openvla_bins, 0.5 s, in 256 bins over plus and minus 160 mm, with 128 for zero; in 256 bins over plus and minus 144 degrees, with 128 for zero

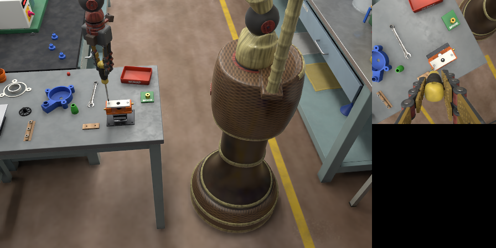R -313 -217 1326, -4 66 75, 92 31 -23, 31. Base. Camera 1974, 2 -67 -74

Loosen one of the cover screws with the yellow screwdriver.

130 130 126 126 166 170 1 128 128 128
